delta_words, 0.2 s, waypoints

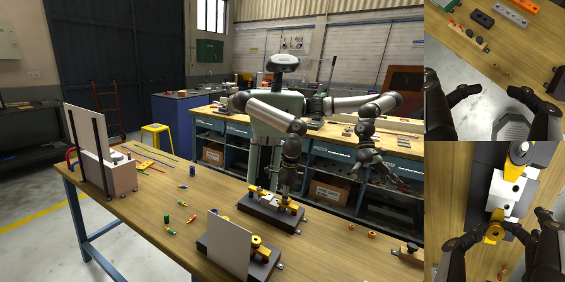R 319 549 790, -1 100 0, 30 0 95, 22, tips 0 -20 143, 23 77 145, 0 20 145, -23 78 145. L 660 465 774, -4 82 -57, -100 0 8, 39, tips 0 30 129, 23 -101 131, 0 -28 131, -23 -103 129. Base. Camera 655, 1 35 94, 100 -2 0

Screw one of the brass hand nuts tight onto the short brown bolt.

R right 10 up 2 near 2 cw 10 close 12t500511495i500501500m500479491r500500500 L right 1 down 1 near 1 tipaway 0 open 1t500501500i500497497m500500500r500501501 B500500500
